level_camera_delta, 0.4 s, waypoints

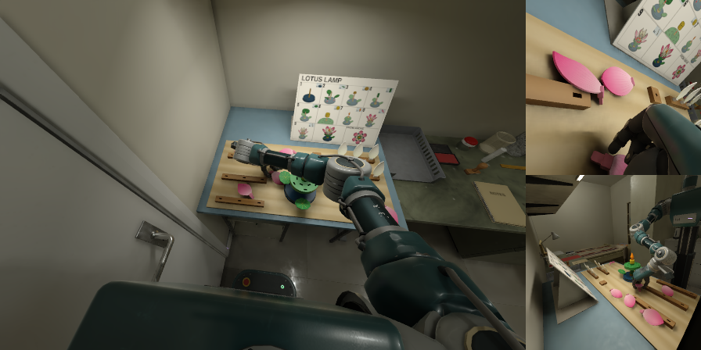R 40 654 425, 18 96 -20, 72 1 70, 17, tips 15 24 124, 15 69 126, 7 43 74, -10 40 66, -21 39 59. Base. Head 7 58. Camera 683, 0 85 53, 100 0 0

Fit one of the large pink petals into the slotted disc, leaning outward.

R500499502500500500488t500508500i500491500m500500500l500500499 B500500500
